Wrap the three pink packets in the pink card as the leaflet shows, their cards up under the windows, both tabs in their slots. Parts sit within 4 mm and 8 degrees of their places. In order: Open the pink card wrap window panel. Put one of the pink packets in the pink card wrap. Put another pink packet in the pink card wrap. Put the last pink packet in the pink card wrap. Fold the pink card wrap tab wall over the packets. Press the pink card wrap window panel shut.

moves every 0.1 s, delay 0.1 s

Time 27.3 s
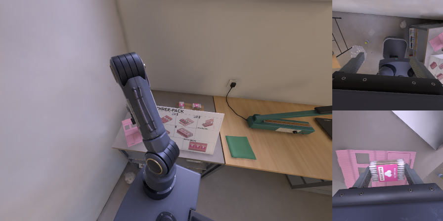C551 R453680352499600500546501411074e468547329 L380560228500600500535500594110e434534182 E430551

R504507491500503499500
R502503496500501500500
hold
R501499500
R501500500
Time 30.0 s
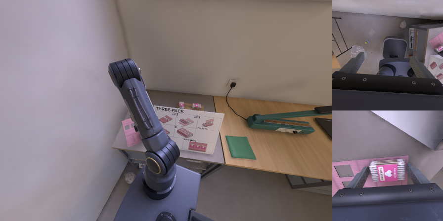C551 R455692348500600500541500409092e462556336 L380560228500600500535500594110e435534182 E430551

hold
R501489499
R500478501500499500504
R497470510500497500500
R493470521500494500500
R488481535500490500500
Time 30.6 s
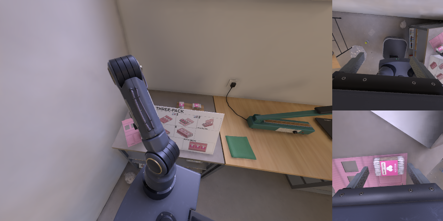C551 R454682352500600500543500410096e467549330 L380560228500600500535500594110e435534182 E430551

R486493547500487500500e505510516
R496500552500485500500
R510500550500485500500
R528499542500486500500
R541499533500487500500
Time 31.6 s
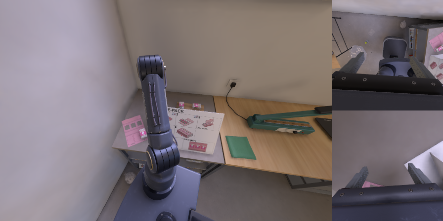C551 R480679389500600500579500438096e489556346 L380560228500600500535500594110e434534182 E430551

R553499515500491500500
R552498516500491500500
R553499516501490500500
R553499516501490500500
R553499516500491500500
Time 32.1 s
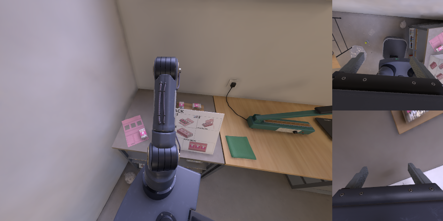C551 R509679398500600500589500453096e503560349 L380560228500600500535500594110e434534182 E430551

R552499515500491500500
R553499515500491500500
R554498516501490500500
R553499516501490500500
R554499516500491499500
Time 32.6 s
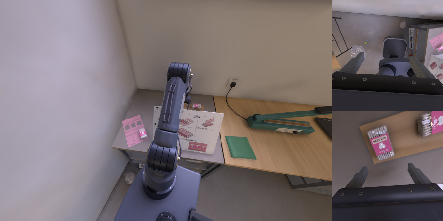C551 R537679407499600500595500470096e516570353 L380560228500600500535500594110e434534182 E430551

R551499516500491499500
R551499515501491500500
R548500513501492500500
R534505509500494500500
R520509506500496500500
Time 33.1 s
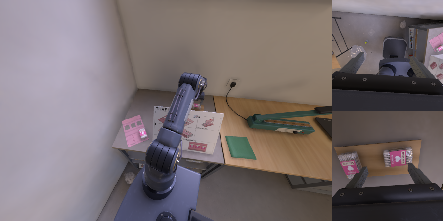C551 R564680415500600499599500486096e529585356 L380560228500600500535500594110e434534182 E430551

R508507502
hold
R500499499
hold
R500501499
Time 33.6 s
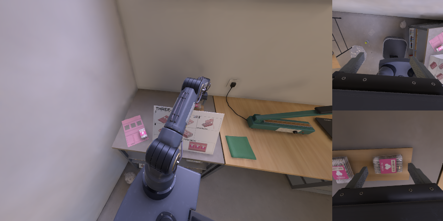C551 R567682416500600499599500488096e530588357 L380560228500600500535500594110e434534182 E430551

R500508499501500499500
R501515499501501499500
R501518498
R501516499
R500510499
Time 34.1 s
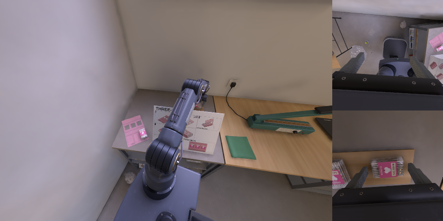C551 R567689416501600500599499487096e531592358 L380560228500600500535500594110e434534182 E430551

R500503499
hold
R500499499500500500474
R500499499
hold
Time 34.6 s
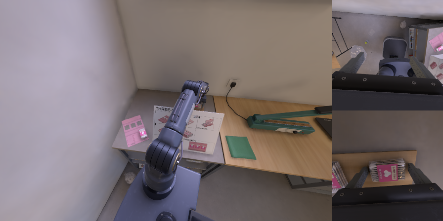C551 R567690416501600500599499487082e531593358 L380560228500600500535500594110e434534182 E430551

hold
hold
hold
R500499499501500500494
hold
hold
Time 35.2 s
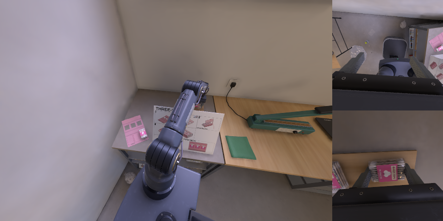C551 R567690416501600501599499487074e531592358 L380560228500600500535500594110e434534182 E430551

hold
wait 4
R500489499
R498478498500499500500
R492470496500496500500
R482468492500492500500e493467490
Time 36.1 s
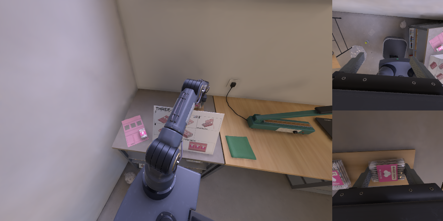C551 R566685416501600501599499488074e529586356 L380560228500600500535500594110e434534182 E430551

R468478487499486500500e488464488
R457491482499481500500e483467490
R451498481500478500500e480470491
R451498481500478500500
R451498480499478501500
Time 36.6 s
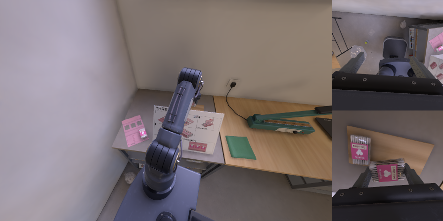C551 R546677408501600501598499520074e521568350 L380560228500600500535500594110e434534182 E430551

R451498479499478501500
R452498480500478500500
R451498480500478500500
R451498480500478500500
R451498480499478500500
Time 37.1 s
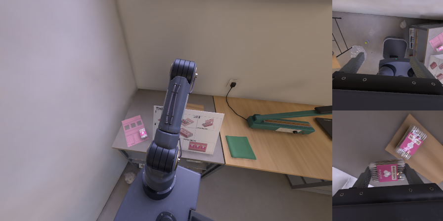C551 R517677397501600501579499561074e512559346 L380560228500600500535500594110e434534182 E430551

R451498480499478500500
R451498480500478501500
R452498480500478501500
R452498480500478500500
R451498480500478500500
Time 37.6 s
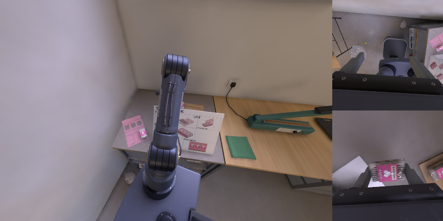C551 R493677388500600500552500586074e504554343 L380560228500600500535500594110e434534182 E430551

R451498480500478500500
R453498480500479500500
R453498480499478501500
R452498478499478501500
R453499476500478500500
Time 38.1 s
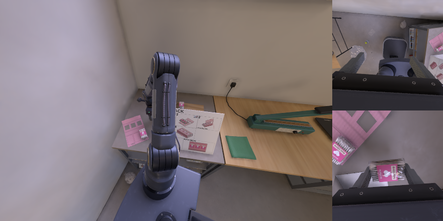C551 R467676377500600500512500599074e495553343 L380560228500600500535500594110e434534182 E430551

R457500472500478500500
R461501466500479501500e485502501
R470502459500481501500
R479504454500483500500
R487505452500485500500
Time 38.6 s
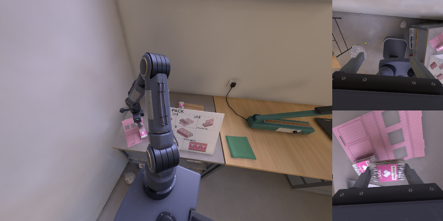C551 R446677359500600500474500597074e485553342 L380560228500600500535500594110e434534182 E430551

R493506455500488501500
R497509467500492501500
R499511481499496500500
R500508492
R501502497500499500500
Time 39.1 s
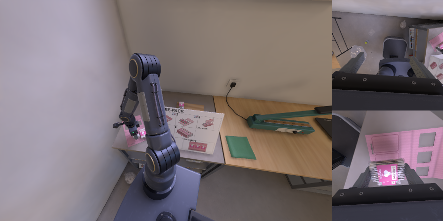C551 R443682343500600499459500591074e479553341 L380560228500600500535500594110e435534182 E430551

R501500499
hold
R500500500
R501505501
R501512501
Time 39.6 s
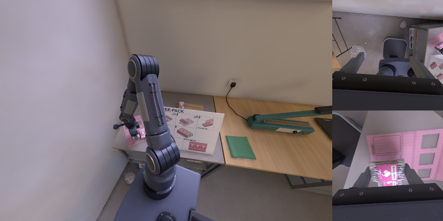C551 R443684343500600500458500591074e478554342 L380560228500600500535500594110e434534182 E430551

R501516501501500500500
R501517500
R501514499
R501510499
hold
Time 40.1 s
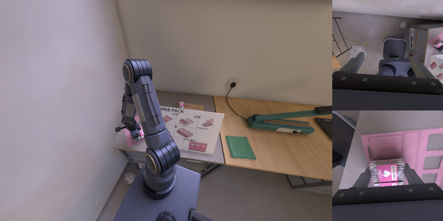C551 R443692343500600500458500591074e470559344 L380560228500600500535500594110e435534182 E430551

R500501500500500500518
hold
hold
R501499499
hold
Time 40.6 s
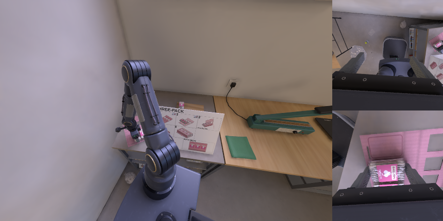C551 R443692343500600500458500591092e470560344 L380560228500600500535500594110e435534182 E430551

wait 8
R501500499
hold
hold
R501499500
R501497500
R501489499
R501479500500501500504
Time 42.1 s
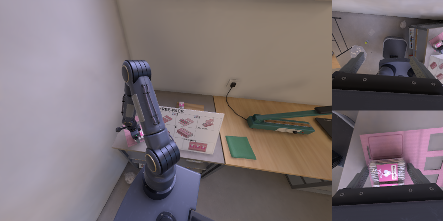C551 R444691343500600500458500591092e472558344 L380560228500600500535500594110e435534182 E430551

R503470509500502500500
R506468521500503500500
R509478535500505500500
R511489546500507500500
R514495551500507500500
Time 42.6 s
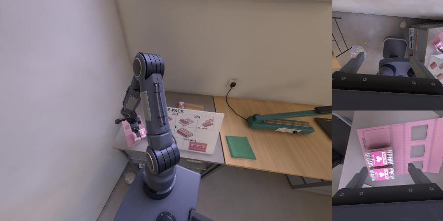C551 R446678354500600500464500593096e486553342 L380560228500600500535500594110e434534182 E430551

R518496551500507500500
R525496548500508500500
R531497543500508500500e520508508
R537498538501508500500e522507507
R543499534501507500500e522505505
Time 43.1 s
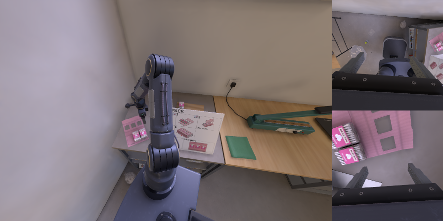C551 R459677380500600499478501597096e496557347 L380560228500600500535500594110e434534182 E430551

R547499528501507500500
R549500524500507500500
R549500523500506500500
R549501522500506500500
R550501522501507500500
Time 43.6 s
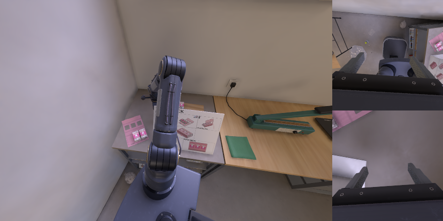C551 R484677395500600500490500599096e507560348 L380560228500600500535500594110e434534182 E430551

R548501521501506500500
R550500521500506500500
R550501521500506500500
R549501522501506500500
R549501522501506500500
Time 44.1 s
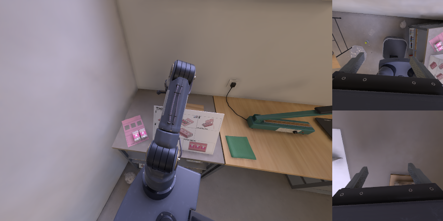C551 R511678407500600500501500600096e517567351 L380560228500600500535500594110e434534182 E430551

R549500521500506499500
R544501519500506500500
R532506514501504500500
R519510507501503500500
R508507502
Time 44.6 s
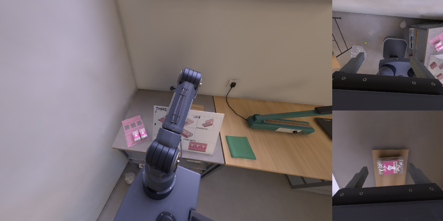C551 R532680417499600500511500599096e525577354 L380560228500600500535500594110e434534182 E430551

hold
hold
hold
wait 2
R499499500
hold
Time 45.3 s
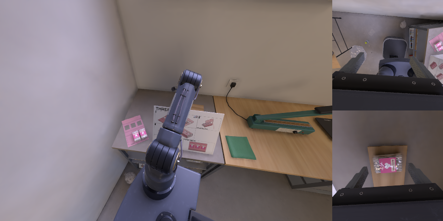C551 R533682418500600500512500599096e525577354 L380560228500600500535500594110e434534182 E430551

hold
hold
R500507499
R500516499500500499500
R500520499
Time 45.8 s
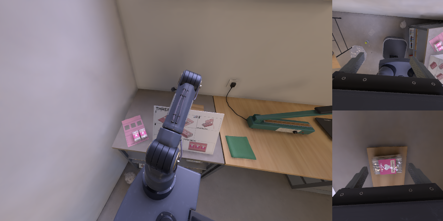C551 R533686418501600500512500599096e525579356 L380560228500600500535500594110e434534182 E430551

R500517499500500500500
R500510499
hold
hold
R501499499500500500474
R501499499
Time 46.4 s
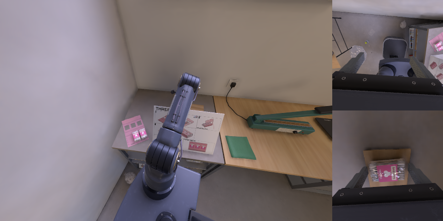C551 R533690418500600500512500599096e525583357 L380560228500600500535500594110e434534182 E430551

hold
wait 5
R500499499500500500494
hold
hold
hold
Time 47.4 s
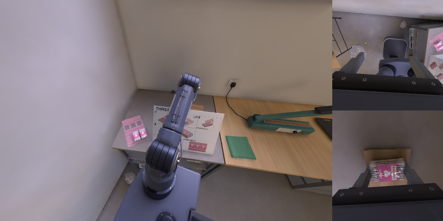C551 R533690418500600500512500599074e525583357 L380560228500600500535500594110e434534182 E430551

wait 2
R501489499
R499478498
R492470494500499500500
R483469489500497500500
R470480483500495500500
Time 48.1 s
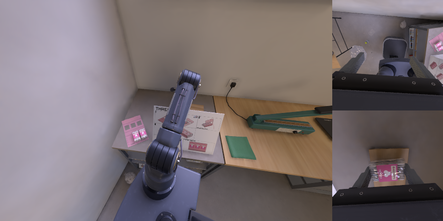C551 R529680416501600500510500600074e523574353 L380560228500600500535500594110e434534182 E430551

R459493478500493500500
R454500475500492500500
R453500474500492501500
R454500474500492501500
R455500474500492500500e486489495
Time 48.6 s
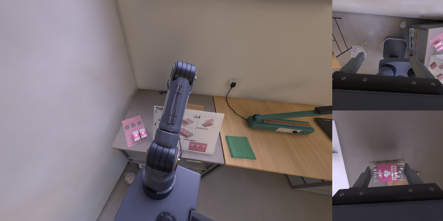C551 R506678403500600500496500600074e514563349 L380560228500600500535500594110e434534182 E430551

R453500474500493500500
R454500475500493500500
R455500474499492500500
R455500472500492501500
R457500471500493501500
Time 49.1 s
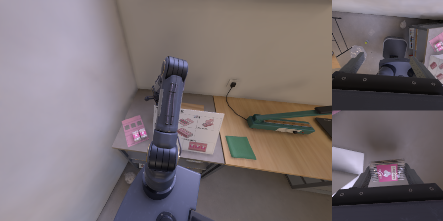C551 R480679390500600500482500598074e504559347 L380560228500600500535500594110e434534182 E430551

R458500469500494501500
R460499467500494500500
R461499464500494500500
R464499462500494500500
R465500459500494500500
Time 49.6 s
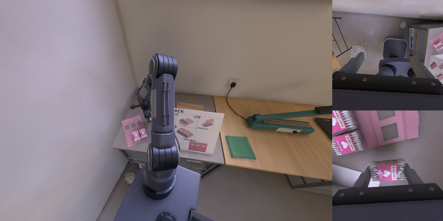C551 R459679372500600500470500596074e493555345 L380560228500600500535500594110e434534182 E430551

R467499458499495500500
R469499458499496501500
R470499458500496501500
R469500457500496500500
R470499458500496500500e475501494
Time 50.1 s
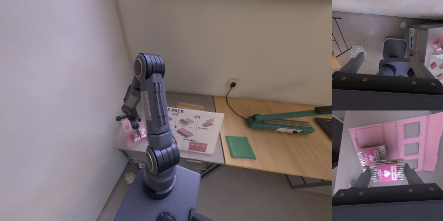C551 R440679347500600500462500592074e480553341 L380560228500600500535500594110e435534182 E430551

R473500462500496500500e477502495
R481505472500497500500
R489509484500498500500
R496507494
R499502498
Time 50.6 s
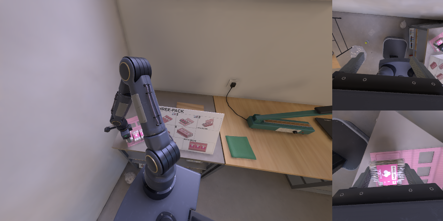C551 R432682337500600500458500591074e471555340 L380560228500600500535500594110e435534182 E430551

hold
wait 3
R501499500
R502500500
hold
hold
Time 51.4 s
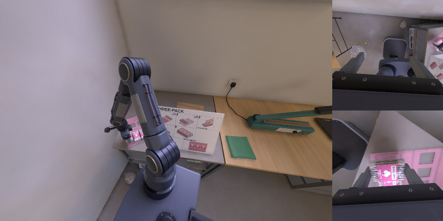C551 R432683337500600500458500591074e470555340 L380560228500600500535500594110e435534182 E430551

hold
R500505500
R499511500
R499516500
R500517500
R501514500
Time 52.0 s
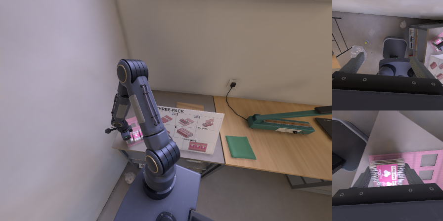C551 R432689338500600500458500591074e465560342 L380560228500600500535500594110e435534182 E430551

R501509499
R500504499
R500501499500500501518
hold
hold
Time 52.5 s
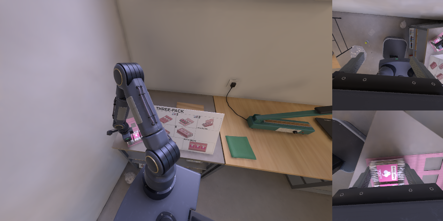C551 R432692338499600500458500591074e463561342 L380560228500600500535500594110e435534182 E430551

R501499500
hold
hold
hold
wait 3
R501491499500500500508 L505508505501498498500
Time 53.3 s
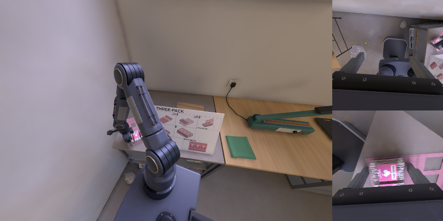C551 R432691338500600500458500591092e463561342 L380560228500600500535500594110e435534182 E430551

R500481501500501500518 L509517512502497496500
R499472508498501499500 L514527520503495494500
R499469518496500498500 L518535526503493493500
R497474530493500497500 L519539529503493492500
R495481538491500496500 L519540530503492491500
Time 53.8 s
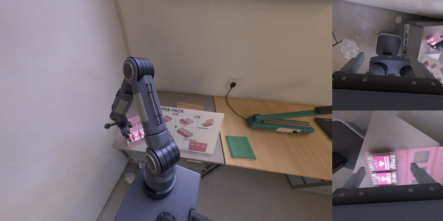C551 R430678348503600493459508591110e476557344 L388578241513599505523492597110e434534183 E430551

R494485543489500495500 L520541531503492490500
R494486544490500495500 L520541531503492490500
R494489543490500495500 L520540531503492491500
R493495540490500495500 L520540530503493491500
R491510529492500496500 L520540530503493490500
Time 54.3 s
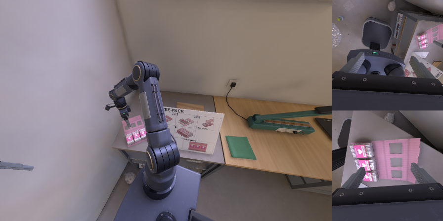C551 R427673369511596475461528588110e476569354 L398599257528595512509485599110e430535189 E430551

R490524516494500497500 L519540529502492490500
R491526506 L519541530502492490500
R495519501499501499500 L519540530502493490500
R498509499 L520540529502493490500
R500503499 L520541530501493490500
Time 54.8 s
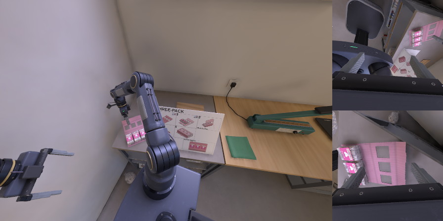C551 R423683373515594468462535586110e469582358 L408621274543588519491483598110e422540201 E430551

L519539529501493490500
L518540530501493489500
L518540530501493489500
L518540530501494490500
L519540530500494490500
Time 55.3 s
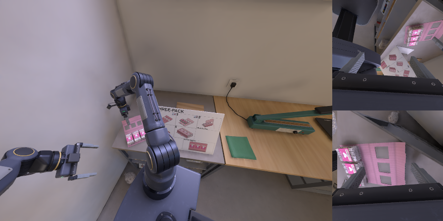C551 R423683373514594469462535586110e470582358 L419643291557578526476486596110e411551217 E430551

L519539530500494489500
L519540531500494489500
L518540530500494489500
L518540531500495489500
L517538530499495489500
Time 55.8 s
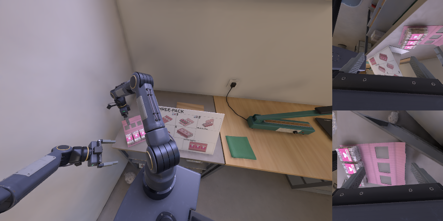C551 R423683373514594469462535586110e470582358 L430667309571564531463496593110e402572234 E430551

L518536527499495491500
L518533522500496493500
L517526515
L513517508
L508508503
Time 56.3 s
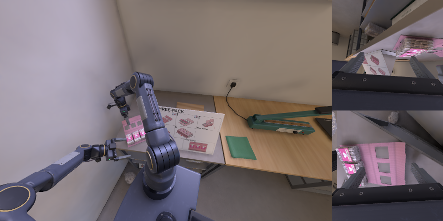C551 R423683373514594469462535586110e470582358 L438681318574558534459500591110e400590244 E430551

L503502500500500500500
hold
L500499499
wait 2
R500499498
L500498498
hold
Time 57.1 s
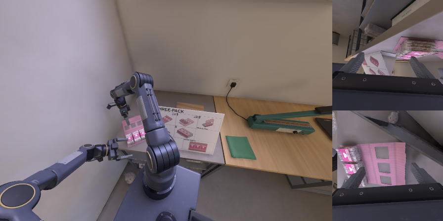C551 R423683373514594469462535586110e469582358 L438682318574558534459500591110e400590245 E430551

hold
hold
R501503498500499500500 L502503498
R501507497 L502506498501499499500
R501509497500499501500 L501507498
R501508498 L501507498500500500500
